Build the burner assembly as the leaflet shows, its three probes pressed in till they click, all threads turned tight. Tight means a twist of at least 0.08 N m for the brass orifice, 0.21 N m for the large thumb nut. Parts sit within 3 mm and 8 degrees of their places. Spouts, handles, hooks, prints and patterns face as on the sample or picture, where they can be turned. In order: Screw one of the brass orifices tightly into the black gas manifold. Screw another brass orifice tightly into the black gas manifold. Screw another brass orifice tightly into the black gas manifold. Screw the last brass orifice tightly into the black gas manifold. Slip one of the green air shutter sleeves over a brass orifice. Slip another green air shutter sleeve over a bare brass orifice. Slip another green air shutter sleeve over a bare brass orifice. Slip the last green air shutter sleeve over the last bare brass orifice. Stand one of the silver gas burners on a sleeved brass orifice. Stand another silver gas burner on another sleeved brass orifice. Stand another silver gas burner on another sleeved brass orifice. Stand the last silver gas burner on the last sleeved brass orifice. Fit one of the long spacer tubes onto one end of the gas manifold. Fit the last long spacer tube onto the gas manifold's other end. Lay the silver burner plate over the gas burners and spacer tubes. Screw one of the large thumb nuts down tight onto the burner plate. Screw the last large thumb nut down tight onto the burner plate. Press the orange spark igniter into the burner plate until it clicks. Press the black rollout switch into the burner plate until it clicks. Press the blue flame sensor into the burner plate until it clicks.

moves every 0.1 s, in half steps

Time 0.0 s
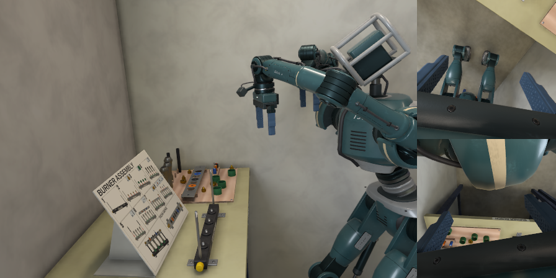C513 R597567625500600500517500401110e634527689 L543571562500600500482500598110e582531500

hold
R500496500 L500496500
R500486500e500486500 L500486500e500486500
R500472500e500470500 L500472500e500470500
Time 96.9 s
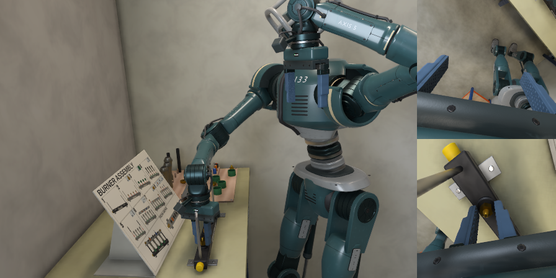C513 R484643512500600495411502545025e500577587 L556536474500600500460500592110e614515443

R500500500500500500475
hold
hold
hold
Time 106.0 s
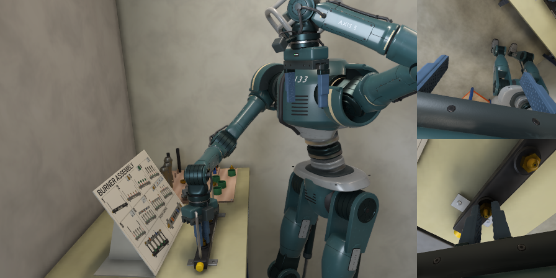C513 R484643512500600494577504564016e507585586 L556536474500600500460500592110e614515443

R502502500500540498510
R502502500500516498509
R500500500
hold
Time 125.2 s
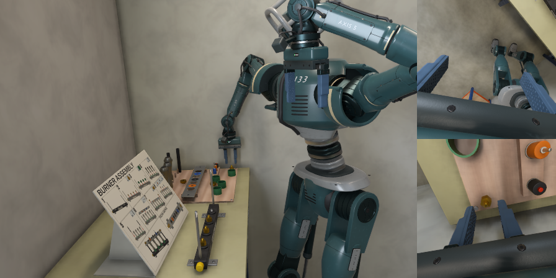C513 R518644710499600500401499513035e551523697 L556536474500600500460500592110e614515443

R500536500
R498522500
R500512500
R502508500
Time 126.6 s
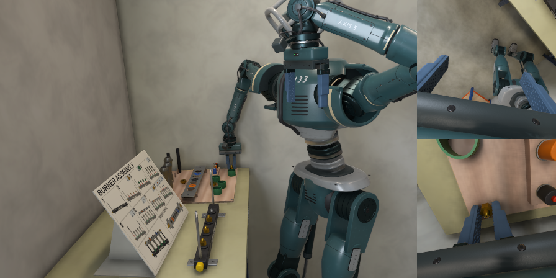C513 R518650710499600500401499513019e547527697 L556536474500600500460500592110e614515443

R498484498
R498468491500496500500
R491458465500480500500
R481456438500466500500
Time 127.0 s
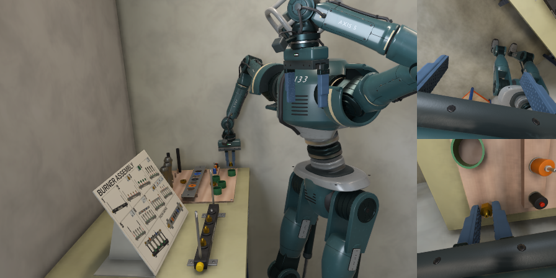C513 R517643704499600500400499503019e549523697 L556536474500600500460500592110e614515443

R475456419500454500500
R471460410500448500500e502474492
R470464403500446500500e501486496
R470464403500446500500
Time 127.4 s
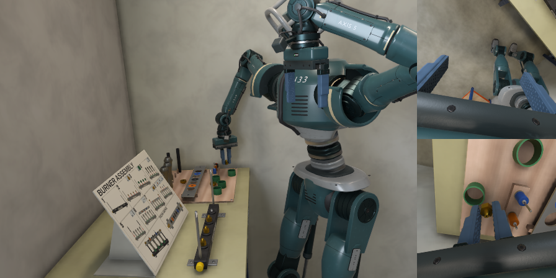C513 R511635685499600500406499466019e549517695 L556536474500600500461500592110e614515443

R468464403500446500500
R468466401500446500500
R468466401500446500500
R468466403500446500500
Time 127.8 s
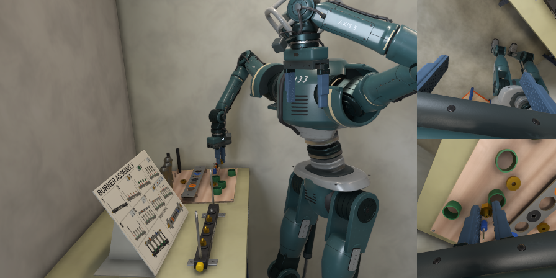C513 R504627664499600500427500431019e546518695 L556536474500600500460500592110e614515443

R468466403498446500500
R468464401498446500500
R471464399500444500500
R473464400500444500500
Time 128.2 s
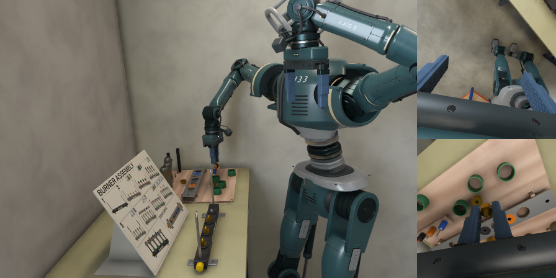C513 R498619643499600500461500408019e538526695 L556536474500600500460500592110e614515443

R477464401500446500500
R481464398498446498500
R485466399498446498500
R492466396500446500500
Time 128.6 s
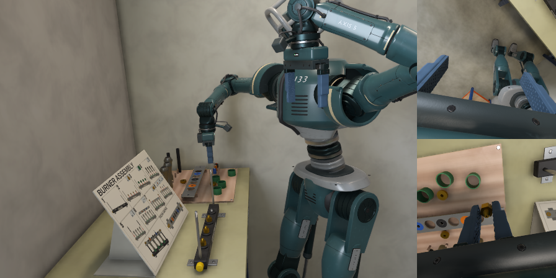C513 R494612621500600499501499400019e524542691 L556536474500600500460500592110e614515443

R494464396500446500500
R496464397500446500500e414566426
R496468397500444500500e415556412
R496472395500444500500e419548401
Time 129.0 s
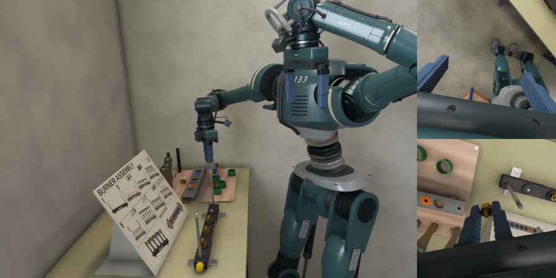C513 R493605599500600500541500409019e505557675 L556536474500600500460500592110e614515443

R496482395498446500500
R495496401498448500500
R497524421500458500500
R498552444500470500500
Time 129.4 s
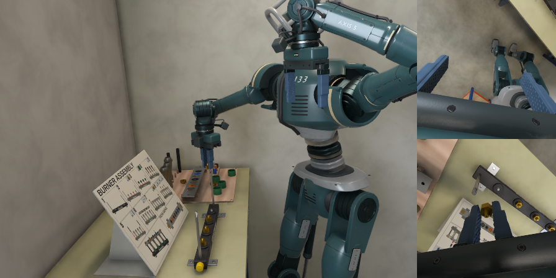C513 R492607580501600500570500428019e493565655 L556536474500600500460500592110e614515443

R500580461498480500500
R501596469498484500500
R500602473500486502500
R499596475500488502500
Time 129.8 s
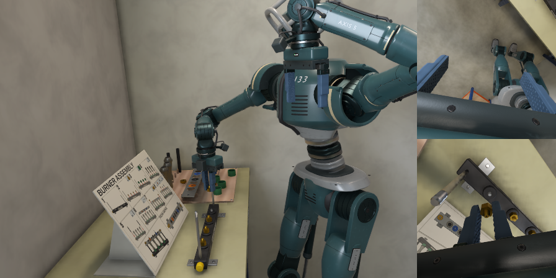C513 R492627574500600500578499437019e494573649 L556536474500600500460500592110e614515443

R499572485500492500500
R499544494500496500500
R500522498
R500508498
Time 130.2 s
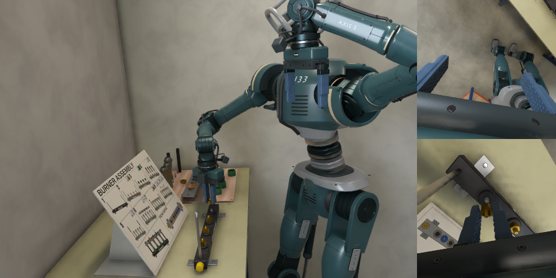C513 R491635572500600500580499439019e495577646 L556536474500600500460500592110e614515443

hold
hold
R500510502
R500520502498500500500
R502526500
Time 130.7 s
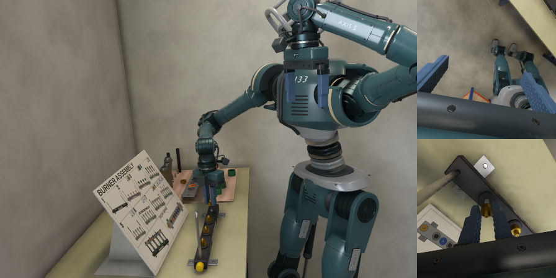C513 R492638572501600499580499439019e496578647 L556536474500600500460500592110e614515443

R500528500
R500524500
R500516500
hold
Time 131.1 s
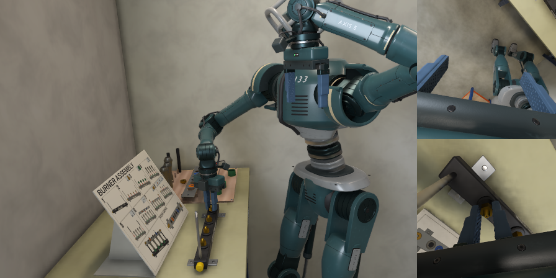C513 R492642572501600499580499439019e497579647 L556536474500600500460500592110e614515443

hold
hold
R500502500506544501500
R500500500510588500500
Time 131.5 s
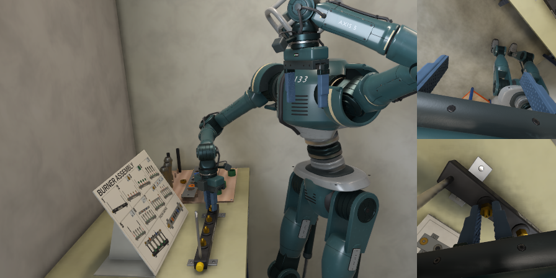C513 R492642572500600500572500431019e497580646 L556536474500600500460500592110e614515443

R500500500508608502500e515530489
R500500500503610505500
R500500500501610506500
R500500502503610505500
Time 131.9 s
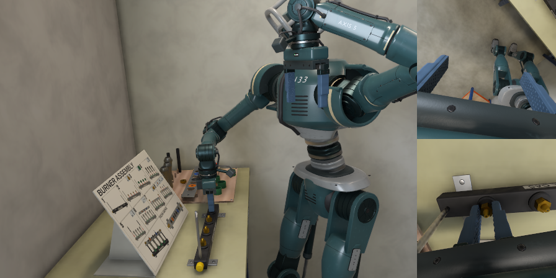C513 R492642572501600502490503400019e500586644 L556536474500600500460500592110e614515443

R500500502503610505500
R500500502503608505500e524530493
R500500502503608505500
R502502502503610505500
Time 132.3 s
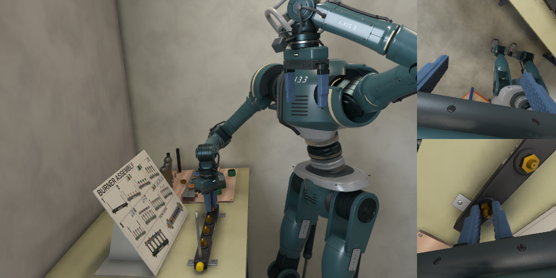C513 R491642572501600503422502438018e505592643 L556536474500600500460500592110e614515443

R502502502503610505500e513514495
R502502502503608503500e507508497
R502502502502608502500e502504500
R502502502501610504500e502500502
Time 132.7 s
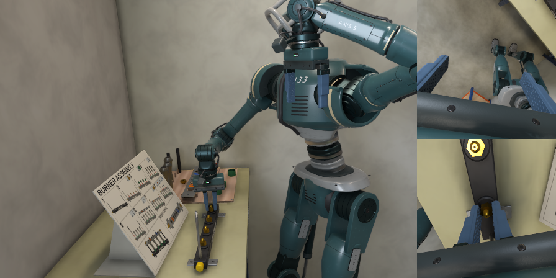C513 R491642572501600503401501513018e507594642 L556536474500600500460500592110e614515443

R502502502503610505500e504502501
R502502502503610505500e502500500
R502502500503608507500e498498502
R500502500501608504500e500500502
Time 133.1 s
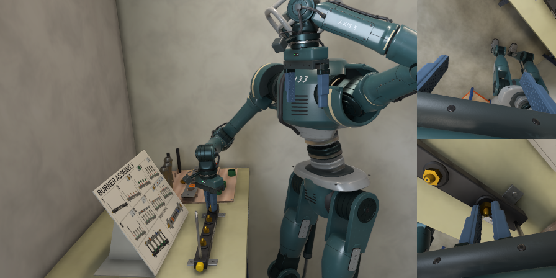C513 R492642572501600504441498581016e507594642 L556536474500600500460500592110e614515443

R500502500501608504500e500500502
R500502500503610505500e502504498
R500502502503610505500e502502498
R500502502503608505500e496496501
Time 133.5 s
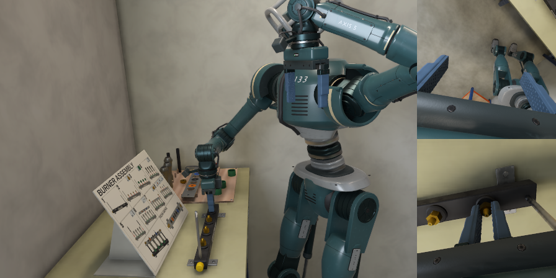C513 R492642572502600502517497599016e508595643 L556536474500600500460500592110e614515443

R500502502505608505500e498500500
R500502502505604505500e498500498
R500500502503576503500
R501500504502542500510
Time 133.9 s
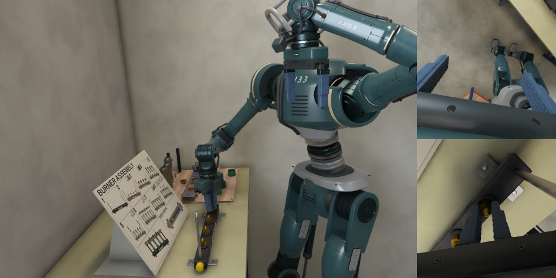C513 R492642572501600503570497572016e508595643 L556536474500600500460500592110e614515443

R501500504502518500509
hold
hold
R498500498500492500500
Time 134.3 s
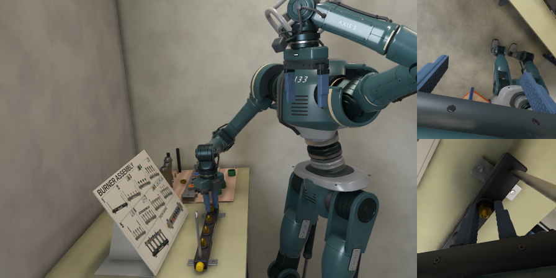C513 R492642572501600503575497566025e508595643 L556536474500600500461500592110e614515443

R498500498500456498500
R500500500498416498500
R500500500499396496500
R500498500499392496500
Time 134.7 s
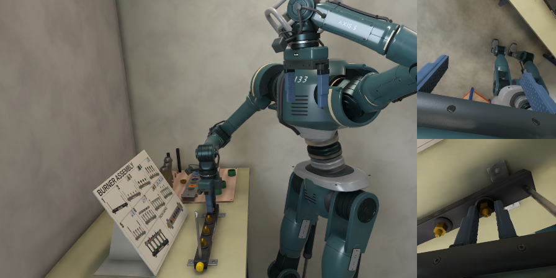C513 R492642572501600504524496597025e505591643 L556536474500600500460500592110e614515443

R498498500499392496500
R500500500499394496500
R500500500499394496500
R500500500499392496500
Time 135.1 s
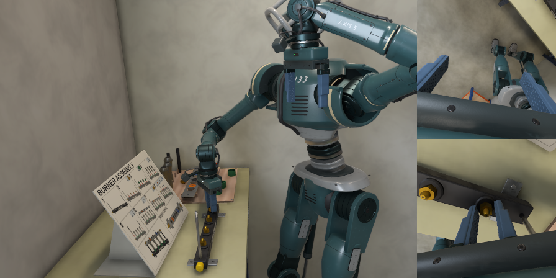C513 R492642572501600504448497585025e500585644 L556536474500600500460500592110e614515443

R498500500499392496500
R500500500499392494500
R500500500499392494500
R500500500499394496500
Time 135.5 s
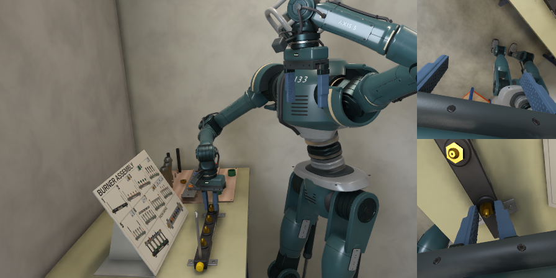C513 R492642572501600504403500523025e496580644 L556536474500600500460500592110e614515443

R498500500499394496500
R500500500499392496500
R500500500499392496500
R500498500499392496500
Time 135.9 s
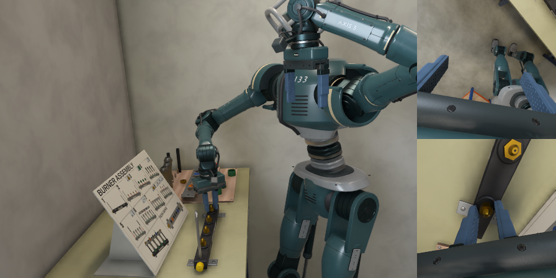C513 R492642572501600504415502447025e493575644 L556536474500600500460500592110e614515443

R500498500499392494500
R500500500499392496500
R500500500499394496500
R500500500501394496500
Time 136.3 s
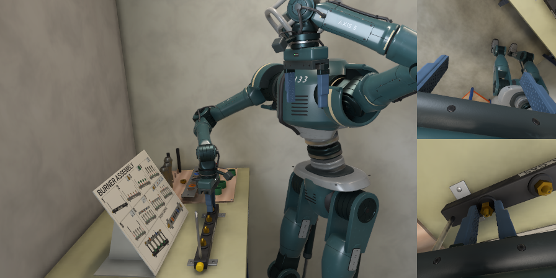C513 R492642572501600503478503402025e491571643 L556536474500600500460500592110e614515443

R498500500501392496500
R500500498499392496500
R500500498499392494500
R500500500501394494500
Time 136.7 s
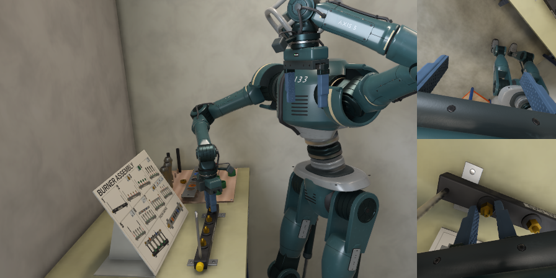C513 R492642572501600503555502416025e489567642 L556536474500600500460500592110e614515443

R500500500499394496500
R500500500499398496500
R500500502500426498500
R500500500500460498475
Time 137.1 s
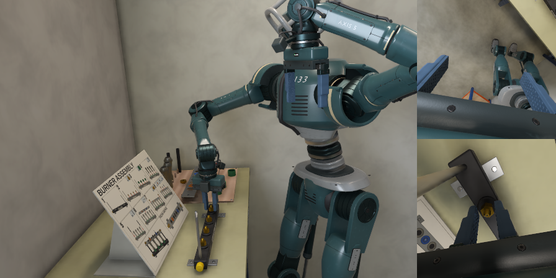C513 R492642572501600503593500464025e487564641 L556536474500600500460500592110e614515443

R500500500500484498500
hold
hold
hold
hold
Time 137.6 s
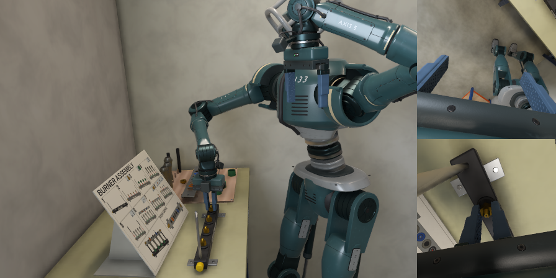C513 R492642572502600503595499468016e487563641 L556536474500600500460500592110e614515443

R498500500499544504500
R498500500501588504500
R498500500501606504500
R498500500501608506500
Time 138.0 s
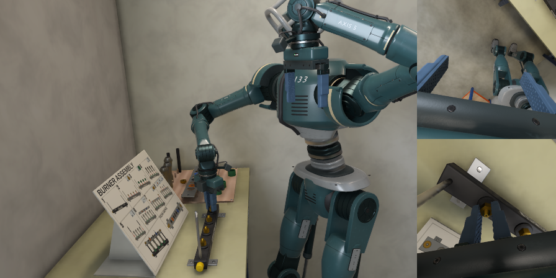C513 R492642572502600503560501420016e488566642 L556536474500600500460500592110e614515443

R498500502503608507500
R498500502503608507500
R498500502503608507500
R498500502503606507500
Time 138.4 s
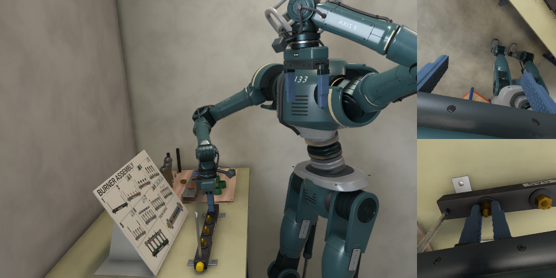C513 R492642572502600503484503401016e490570643 L556536474500600500460500592110e614515443

R498500502503606507500
R500500502503608505500
R500500502503608505500
R500500500503608505500
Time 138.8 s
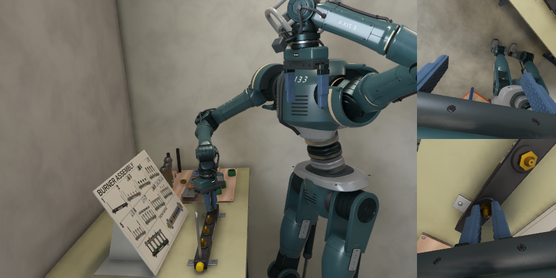C513 R492642572501600503419503442016e493575644 L556536474500600500460500592110e614515443

R500500500503608505500
R500500502501608504500
R500500502501606506500
R500500502501606506500
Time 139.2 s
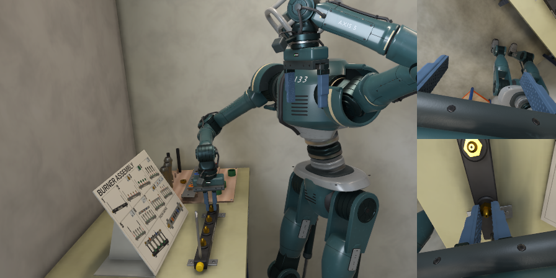C513 R492642572501600503401501517016e496579644 L556536474500600500460500592110e614515443

R500500500503608505500
R500500500503608505500
R500500502503606507500
R500500502503606507500
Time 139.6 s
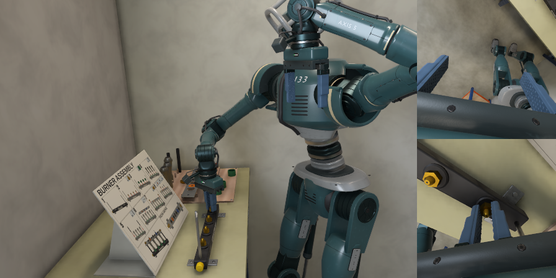C513 R492642572502600503442499582016e499584644 L556536474500600500460500592110e614515443

R500502502503608507500
R502502502503608505500
R502502502503608505500
R502502502503608505500e516522493
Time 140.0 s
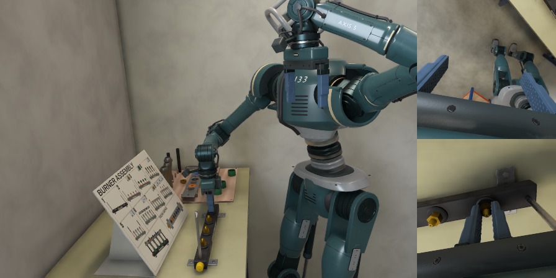C513 R491642572502600502518497598016e504590644 L556536474500600500460500592110e614515443

R502502502505606505500
R502502502503600503500
R502502502503574503500
R502502502504542501510
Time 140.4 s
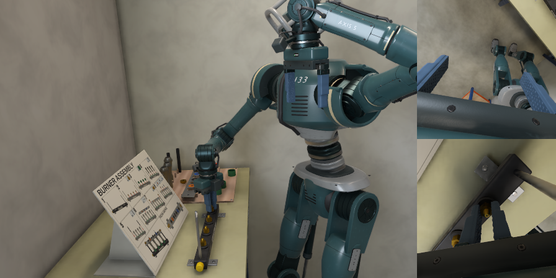C513 R491642572501600503572497569016e507594643 L556536474500600500460500592110e614515443

R502502502502516500509
hold
R500500498500500500500
R500498498500492498500
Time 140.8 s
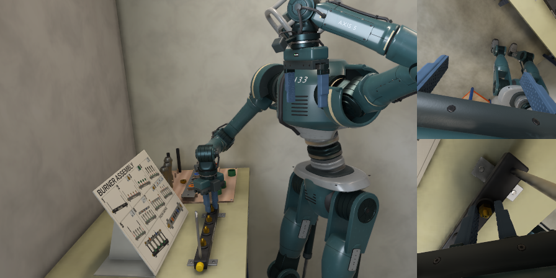C513 R492643572501600503575497566025e508595643 L556536474500600500460500592110e614515443

R500498500500456498500
R500500500498416498500
R500500500499396496500
R500500500499394496500
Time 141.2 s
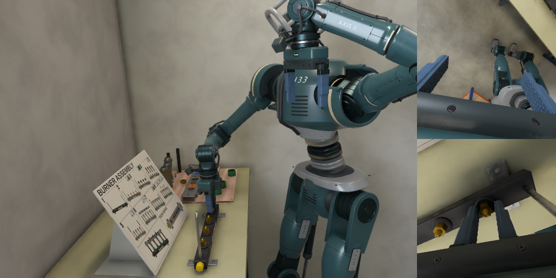C513 R492643572501600504524496597025e504591643 L556536474500600500460500592110e614515443

R498500500499394496500
R500500500499392496500
R500500500499392496500
R500500500499392494500
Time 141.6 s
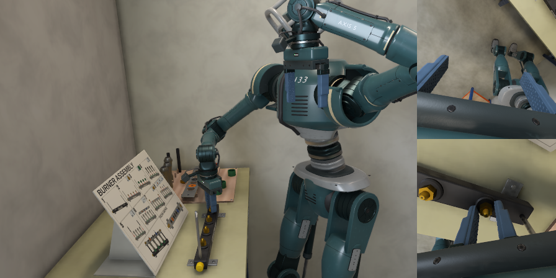C513 R492643572501600504448497585025e500585644 L556536474500600500460500592110e614515443

R498498500499392494500
R498498500499394496500
R500500500499394496500
R500500500499392496500
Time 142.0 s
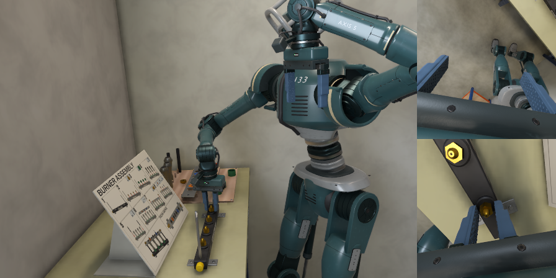C513 R492643572501600504403500523025e496580644 L556536474500600500460500592110e614515443

R500500500499392496500
R500500500499392496500
R500500498499392494500
R500498498499394494500
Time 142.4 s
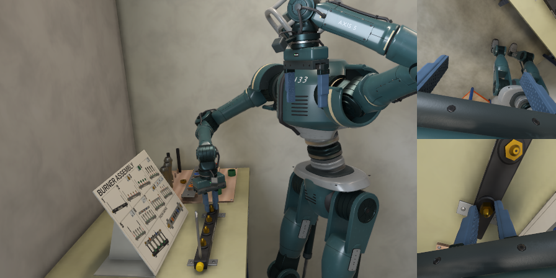C513 R492643572501600504416503447025e493575644 L556536474500600500460500592110e614515443

R498500500499394496500
R498500502499392496500
R500500500499392496500
R500500500499394496500
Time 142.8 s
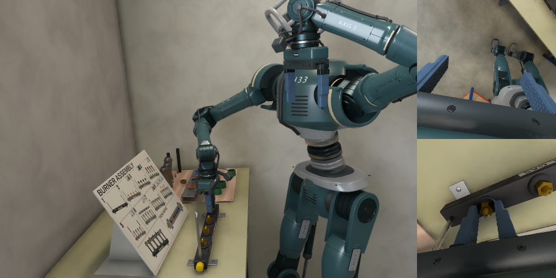C513 R492643572501600503479503402025e491571643 L556536474500600500460500592110e614515443

R500500500499394496500
R500500500501392496500
R500500500501392496500
R500500500501392494500
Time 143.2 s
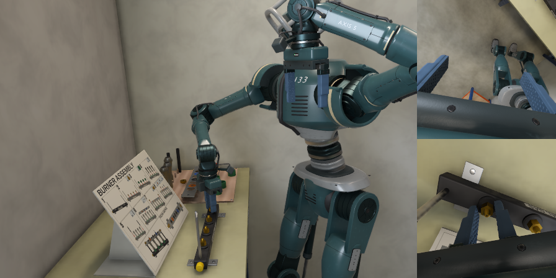C513 R492643572501600503554502416025e489567642 L556536474500600500460500592110e614515443

R500500500499392494500
R500498500499398496500
R500500500500428498500
R500500498500460498500
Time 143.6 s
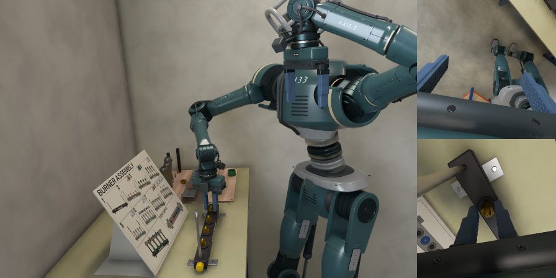C513 R492643572501600503593500464025e487564641 L556536474500600500460500592110e614515443

R500500500500484498500
hold
R500500500500500500500
R500500500500500500475
